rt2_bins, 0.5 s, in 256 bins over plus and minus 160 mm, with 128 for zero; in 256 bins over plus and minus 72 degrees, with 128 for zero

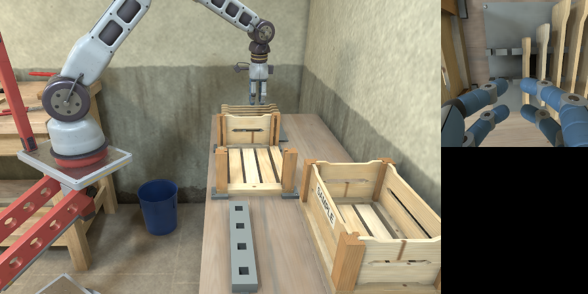R 829 -347 147, 6 5 -100, 83 56 8, 13, tips 18 -14 146, 18 15 146, -18 15 147, -18 -14 146. Base. Camera -168 -869 522, 73 51 -46, 57 -82 -1

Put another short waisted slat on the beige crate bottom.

0 150 134 84 128 126 128 228 128 128 128 128 128 128 128 128 128 128 128 128 128 128 128
